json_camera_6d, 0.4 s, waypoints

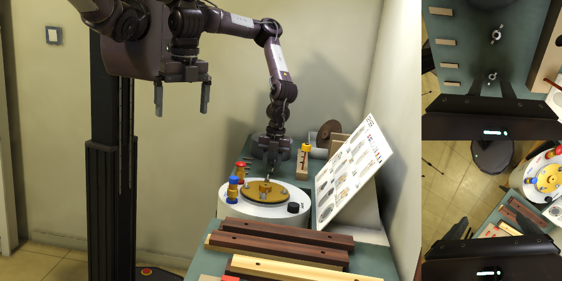R -71 -75 1076, -7 95 31, 88 -9 47, 110. L 221 99 1601, -7 95 31, 98 13 -18, 37. Base. Camera 1430, 6 -95 -31
{"right": {"position": [-0.071, -0.075, 1.076], "rotation": [-0.477, -0.301, 0.826, 0.877, -0.091, 0.473], "gripper": 0.110}, "left": {"position": [0.221, 0.099, 1.601], "rotation": [0.211, -0.295, 0.932, 0.975, 0.130, -0.179], "gripper": 0.037}, "base": [0.000, 0.000, 0.000]}

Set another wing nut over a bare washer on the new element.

{"right": {"position": [-0.071, -0.075, 1.076], "rotation": [-0.477, -0.302, 0.826, 0.877, -0.091, 0.473], "gripper": 0.110}, "left": {"position": [0.221, 0.111, 1.604], "rotation": [0.211, -0.294, 0.932, 0.975, 0.128, -0.180], "gripper": 0.037}, "base": [0.000, 0.000, 0.000]}
